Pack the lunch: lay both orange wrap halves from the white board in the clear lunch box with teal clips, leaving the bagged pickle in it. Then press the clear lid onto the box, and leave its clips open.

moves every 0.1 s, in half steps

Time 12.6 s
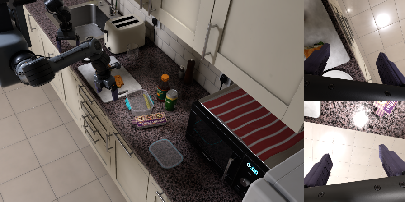C544 R462777543510599505580495441094e406695484 L401774628505599486400505502094e353695697

hold
B500498500
B499492500
B497484500
B495476500
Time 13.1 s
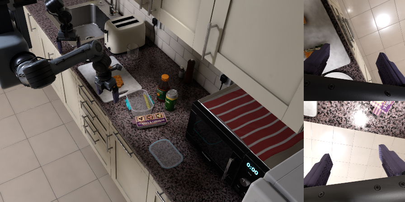C544 R464777538510599505580495441094e407695481 L403774624505599486400505502094e354695694

B494469500
B493463499
B492456499
B491450500
B490445500
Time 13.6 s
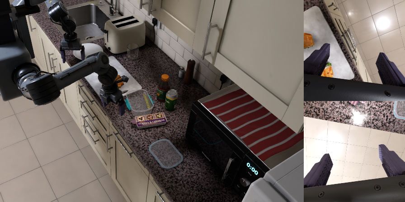C544 R473777516510599505580495441094e416695460 L412774601505599486400505502094e363695673

B489441499
B488438499
B488435500
B488433500
B488432499
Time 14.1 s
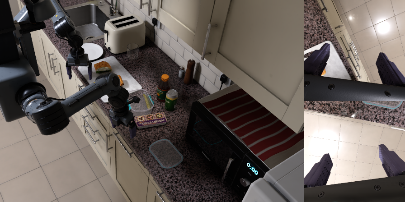C544 R487777482510599505580495440094e429695427 L426774567505599486400505502094e376695640

B487432499
B487433500
B488434500
B489437499
B489440499
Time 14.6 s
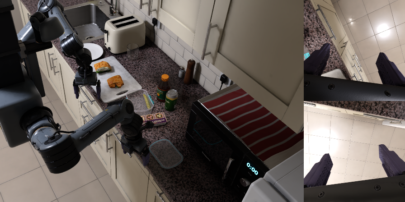C544 R501776447511599505580494440094e443695392 L441774532505599486400505502094e391695605

B490444500
B491450500
B491455499
B492461499
B494468500
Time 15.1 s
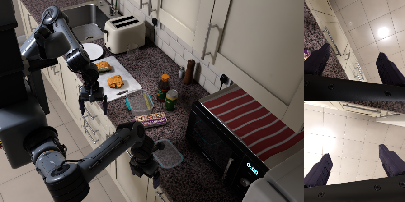C544 R511776422510599505580494440094e453695366 L451774508504599486400505503094e402695579

B496476500
B497483500
B498490500
hold
hold
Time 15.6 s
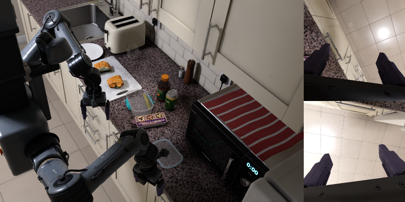C544 R514777416510599505580495440094e457695358 L453774502504599486400505503094e405695571

hold
hold
hold
R502502502502498498500 L500502508498496498500
R503504507507498495500 L500506520496490497500
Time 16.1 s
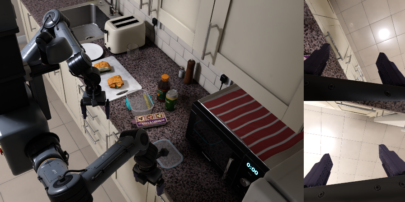C544 R514777417512599506580494441094e456695358 L453775504506599485400506500094e404695573

R502508511512498490500 L499510533497482495500
R503512515517496487500 L501514545496476491500
R508516522522494484500 L502518560492470488500
R510520533526494481500 L503520574490462488500
R512522541531494478500 L503524586489454485500
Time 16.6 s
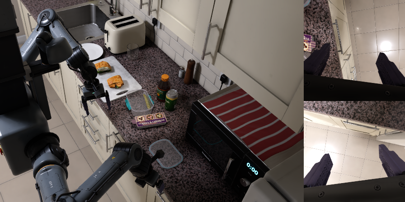C544 R516781423526593527582494443094e452707348 L454779519520596482405514471094e394703586

R512522550533496476500 L503528595490450481500
R513524558533498478500 L504530601490450481500
R514524562529500479500 L504528601487450483500e411550547
R517524567526504483500 L504526601487450483500
R516524569524508484500 L504526601490450481500
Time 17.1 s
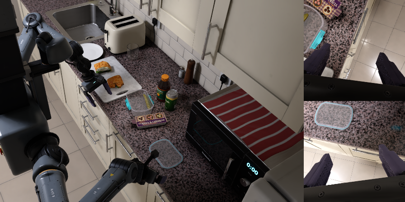C544 R520788440542575550580494441094e451719343 L455787547544589486434522428094e370717602

R518522571519510488500 L504528601490448481500
R518520571516512491500 L501528602490448481500
R518520571514514493500 L501526604490450481500
R516522573509516494500 L501526604488450481500
R516522573507516497500 L501526604488450481500e441534498
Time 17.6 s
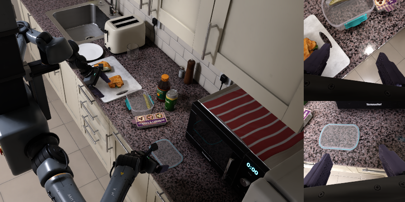C544 R525794460555565553572496430094e471738348 L456795576561579503480519404094e349732606

R518518571507516497500 L499526604489450483500
R518518571504518499500 L499526604489448483500
R516518569502520500500 L497528602488450481500
R515516566502518502500 L499524596490454481500
R513514558502514502500 L497522585491460486500
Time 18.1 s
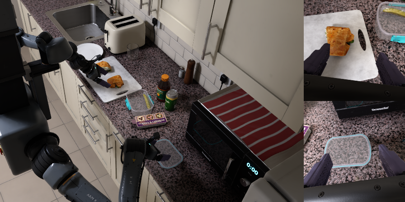C544 R530799479562564545559499419094e491766372 L456802604567570525528507404094e338740605

R511512547500512502500e537524577 L498518569492466488500
R509510537500510502500e530500561 L499514555494472491500
R507506526500508500500e522494541 L500508539497480493500
R503504517500506500500e515498528 L499506524499488496500
R500502508e507496514 L498504510498494498500
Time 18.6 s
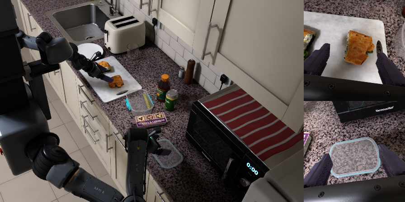C544 R532801487565564541553500415094e498769386 L456805616565567535547501412094e338742605

L500502502
hold
hold
L506504499
L514508501500500502500
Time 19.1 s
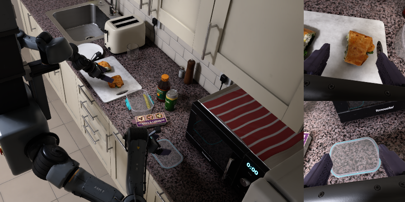C544 R532801487565564540553500415094e498768387 L457806616565567535547500412094e338742605

L522516501497500504500
L532522503497500504500
L536528503497500504500
L536530503499500504500e550498506
L530530504499500504500e544498505
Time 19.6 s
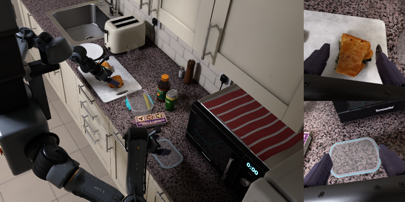C544 R532801487565564540553500415094e498768387 L466813616563570534547500412094e350742607

L523528507e532502503
L517526508
L511522506
L507516506
L505510503
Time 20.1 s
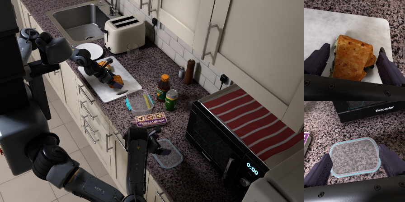C544 R532801487565564540553500415094e499768387 L470819618562571534547500412094e356743607

hold
hold
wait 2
L500502500500500500461
hold
L500504500
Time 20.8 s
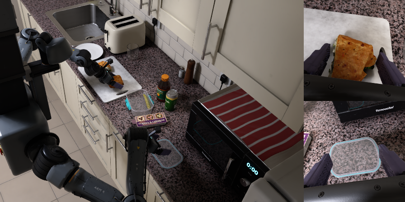C544 R532801487565564540553500415094e498769387 L470819618562571534547500412086e356743607

hold
L500504502
hold
hold
hold
L500496500
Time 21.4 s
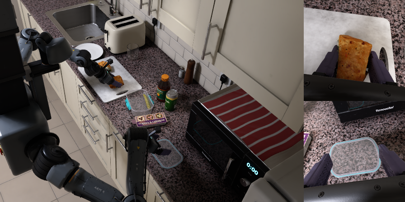C544 R532801487565564540553500415094e498768387 L470820618562571534547500412056e356743607

L500490498
L502478498
L505464497
L508448491
L510438482
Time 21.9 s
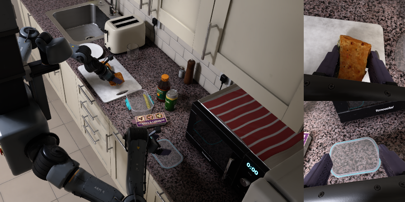C544 R532801487565564540553500415094e498768387 L471811617562571534547500412056e356741607

L518438471
L527446459500502500500e531472498
L536460444e546474497
L543476431500502500500e560478494
L549492422500504500500e573482491
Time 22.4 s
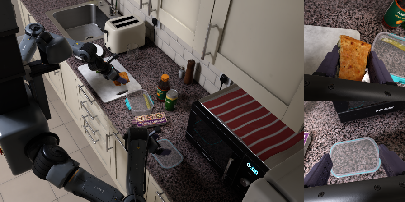C544 R532801487565564540553500415094e498768387 L480800602563570533546500411056e366734606

L552500417500504500500
L555502413500504500500
L555502413500504500497
L549502422500504500496
L540502437500504500508
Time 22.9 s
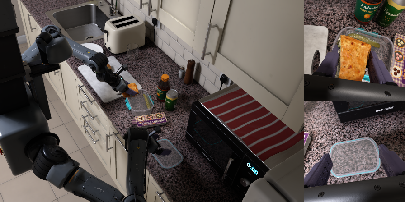C544 R532801487565564540553500415094e498768387 L494800579564571530542500409054e388732600

L528500455e547492479
L518500471500502500497
L509500488
L503500496
hold
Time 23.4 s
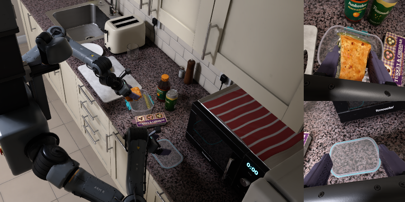C544 R532801487565564540553500415094e498768387 L497801573564571529541500409055e395732597

hold
L500498502500500500508
hold
hold
L500500500500500500497
hold
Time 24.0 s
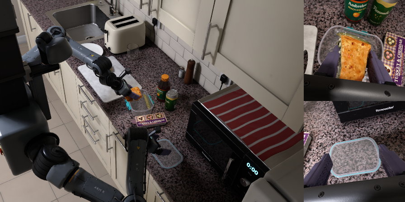C544 R532801487565564540553500415094e498768387 L497801573564571529541500409054e395731597

hold
hold
hold
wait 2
L507500497
L513504495
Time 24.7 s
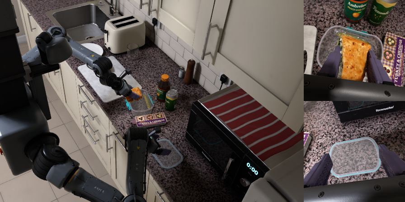C544 R532801487565564540553500415094e498768387 L498801573564571529541500409049e395732597

L522508490
L529512490500498500500
L531516490
L529522488
L522528492
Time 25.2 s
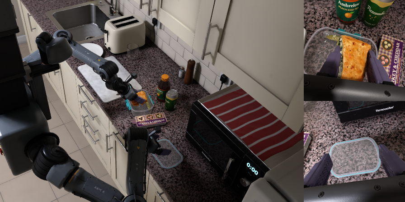C544 R532801487565564540553500415094e498768387 L505805570564571530542500409049e403734593

L513530497
L506530499
L502532500
L500532500
L500528500
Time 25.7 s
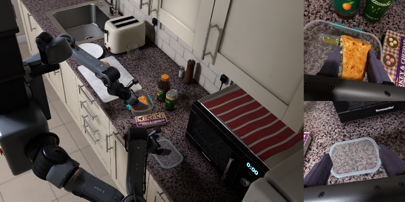C544 R532801487565564540553500415094e498768387 L507815570564571530542500409049e405739592

L500526500
L500524500
L500520500e504506499
L500518500e505500497
L500512500e504502499
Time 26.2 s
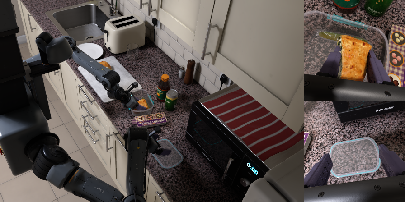C544 R532801487565564540553500415094e498768387 L507820570564571530542500409049e406742592

L500510500
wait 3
L500502500500500500513
hold
hold
L498500500
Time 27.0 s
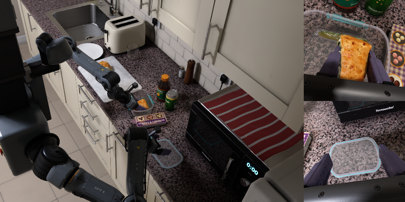C544 R532801487565564540553500415094e499769387 L507821570564570530542500409049e406742591

L498494500
L500488500
L502480500
L500470500500500500497
L498460500500500500509
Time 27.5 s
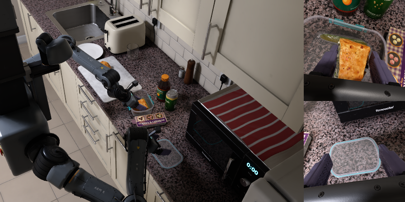C544 R532801487565564540553500415094e499769387 L507816570564570530542500409063e405740592

L494456499500500502490
L484456507
L474460519500498500500
L457470538500498498500
L444480554
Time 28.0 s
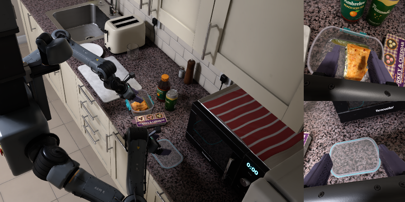C544 R532801487565564540553500415094e499769387 L501805574564570530543500410052e398735596

L435490566500498500510e415492537
L432494574e411496535
L431496576502498498500e400504530
L429498577e399508524
L429496577
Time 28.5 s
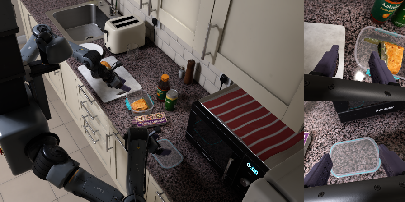C544 R532801487565564540553500415094e498769387 L482803594564569532544500410062e372735605

L431494578500498498500
L431496578
L429498575
L429496577500498498500
L429496577e411514486
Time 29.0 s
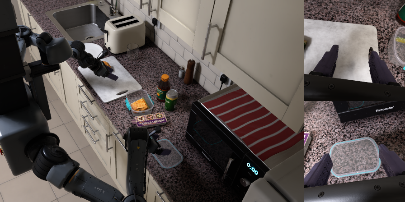C544 R532801487565564540553500415094e499769387 L465802614565569533545500411062e345739606

L429496577e422508484
L431494578500498498500
L431496578
L431498576
L437496567502498498500
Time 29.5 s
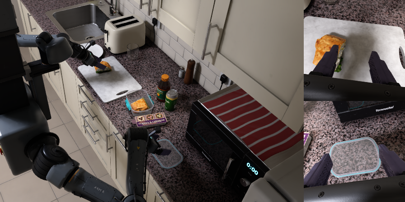C544 R532801487565564540553500415094e498768387 L446801636565568534546500411062e325743601

L447496557
L463498541
L478498526
L489498512
hold
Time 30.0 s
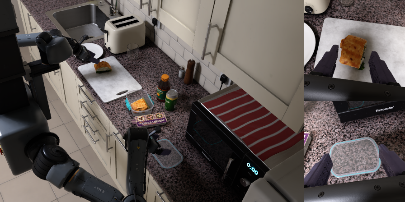C544 R532801487565564540553500415094e498768387 L435800648566567535547500412062e319745599

hold
hold
L504504501500500500532
L507510504500502502500
L511518506500506502500
L515524507498508502500
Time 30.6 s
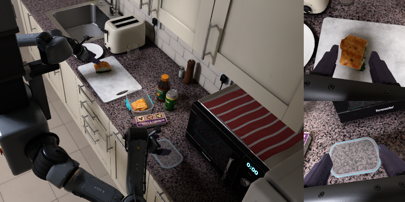C544 R532801487565564540553500415094e498768387 L436802649566568533545501411062e321744599

L517532508497508504500
L521534508499508504500
L520534510499508504500
L518536510497508504500
L519532508
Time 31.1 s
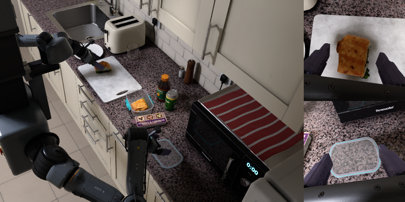C544 R532801487565564540553500415094e498768387 L442812651566570527538500407094e329744603

L517532508500502500500
L517526508500502500500
L513522505
L509516504e513496505
L505510503e508496502
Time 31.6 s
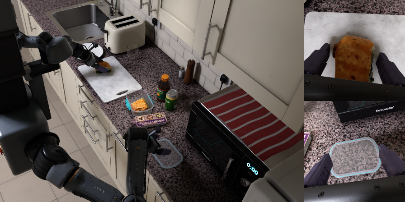C544 R532801487565564540553500415094e498768387 L445818653566571526537500407094e335745605

Le504496501
L500502500
hold
hold
L500500500500500500461
L500502500
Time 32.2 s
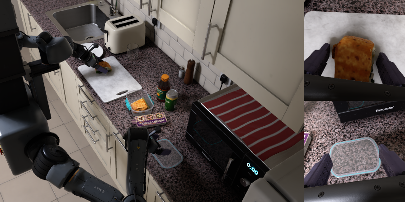C544 R532801487565564540553500415094e498768387 L446819653566571526537500407094e336744605

L500504500
hold
L500502500
L500502500
hold
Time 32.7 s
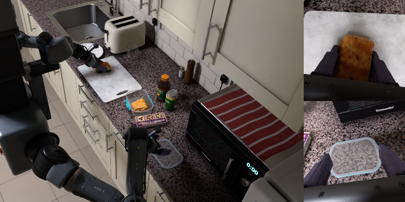C544 R532801487565564540553500415094e498768387 L446820653566571526537500407057e336744605

hold
L500496500
L500490500
L500478498
L503466496
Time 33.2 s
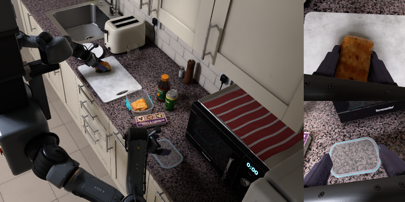C544 R532801487565564540553500415094e498768387 L446818653566571526537500407056e335744605

L507452493
L511440488
L517440475
L526446464
L536458452
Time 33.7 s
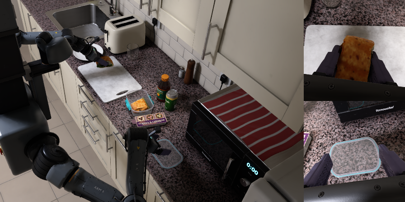C544 R532801487565564540553500415094e498768387 L450803647566571526537500407056e334741604

L545472442
L549486432
L554496425e541486509
L557502420e547480508
L557500420e554484507
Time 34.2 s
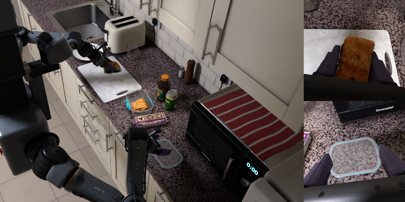C544 R532801487565564540553500415094e498768387 L463800628566571526537500407056e344738606

L557500422
L557500422
L557500420
L555504420500498500497
L557502422500498500496
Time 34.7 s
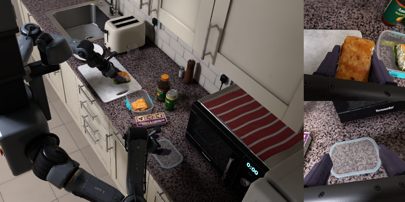C544 R532801487565564540553500415094e499769387 L479800605566571526537500407056e362735606

L557502424500500500508
L551500431e576486487
L541500441500500500497
L529500459
L518500473
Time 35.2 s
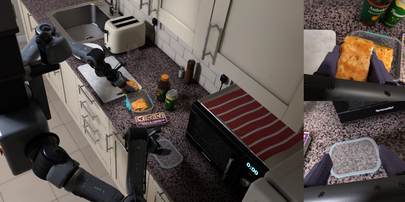C544 R532801487565564540553500415094e498768387 L491801588565571527538500407055e381732603

L509500488
L503500496
hold
hold
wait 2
L506502501
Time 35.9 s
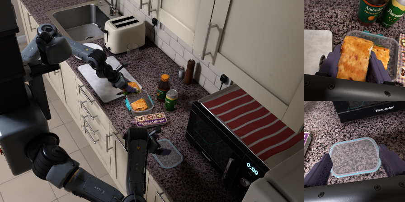C544 R532801487565564540553500415094e498768387 L492801586565571526537500407051e382732602

L512504500
L521508498
L529514498
L531520498
L527524497
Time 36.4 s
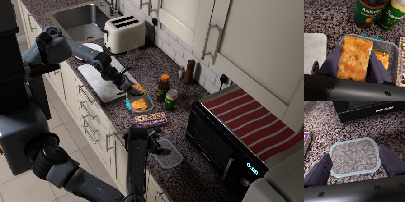C544 R532801487565564540553500415094e498768387 L499805586565571526537500407051e388734601

L516528499
L508532500
L504534499
L502530498
L502528498
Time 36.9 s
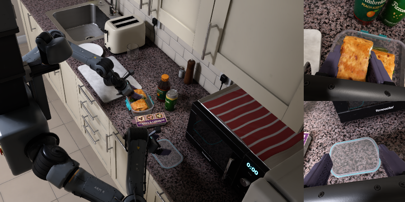C544 R532801487565564540553500415094e498768387 L501813586565571527538500407051e391739600

L501526496e507506497
L502524492
L502524492
L501522494
L501520496
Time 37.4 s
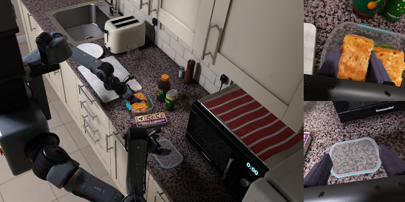C544 R532801487565564540553500415094e499769387 L501819584566571526538500407051e393741599

L503514496
L501510496
L500506498
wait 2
L500502498500500500511
L502500500
hold
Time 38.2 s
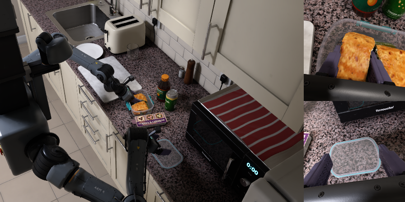C544 R532801487565564540553500415094e498769387 L502821584566571527538500407051e394742599

L500498500
L500494498
L500488500
L500478500
L502468500
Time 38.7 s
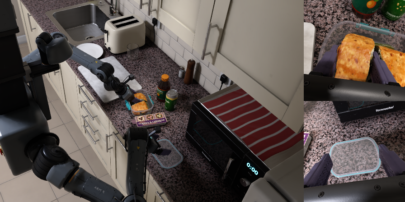C544 R532801487565564540553500415094e498769387 L501819584566571527538500407062e393741599

L500458498
L495450495
L489446485500500498500
L487446475501502496500
L485452466503506496500e492470500
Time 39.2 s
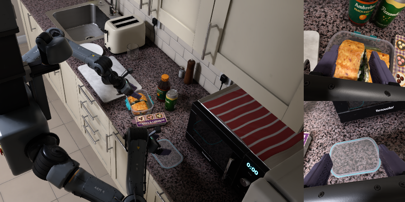C544 R532801487565564540553500415094e498769387 L500805580567569526537500407062e391735600

L485460464503506496500
L488470471501504496500
L492482480501504496500
L496492489
hold
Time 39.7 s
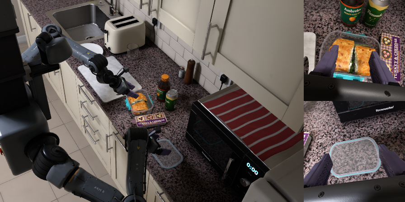C544 R532801487565564540553500415094e498768387 L496798574570567524533500406062e389731600

hold
hold
R505502497500500500460 L504500489500498500460
R509504494500500500460 L511502476500496500460
R517506487502500500460 L519504459500494500460
